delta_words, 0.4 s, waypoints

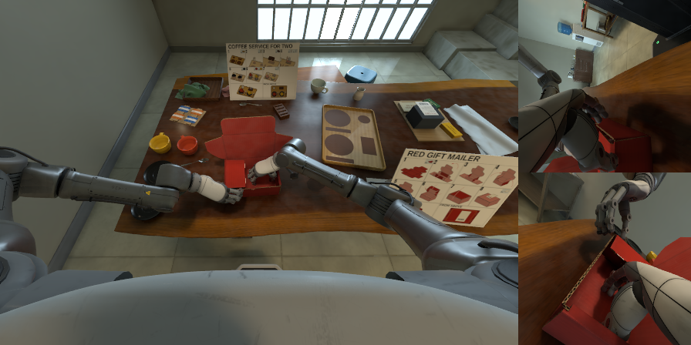R 18 738 428, -2 100 6, -100 -1 -9, 58, tips 13 14 134, 25 88 136, 6 88 135, -12 89 132. L -118 665 341, 36 76 54, -83 0 56, 65, tips 12 -10 133, 25 -91 135, 7 -91 135, -11 -92 131. Base. Head 0 57. Camera 757, 0 84 54, 100 0 0

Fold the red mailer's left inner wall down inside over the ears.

R right 1 down 9 near 1 tipright 1 open 4t500500500i499504501m500500500r500500500 L right 2 up 2 away 1 tipaway 0 close 1t500498501i500500500m500500500r500500500 B500500500 E501500
